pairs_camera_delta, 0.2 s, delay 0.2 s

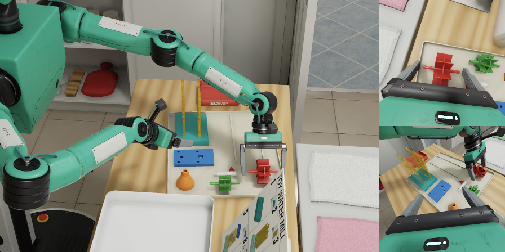R -43 28 1861, 55 8 83, 75 39 -53, 104. L 227 138 1941, 2 99 13, -100 2 -1, 110. Base. Camera 2187, -1 -79 -61

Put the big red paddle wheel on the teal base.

R: position x=+0 y=+0 z=+0 | L: position x=+0 y=+2 z=+1 grip=-40 | base forward=+0 left=+0 turn_left=+0.0
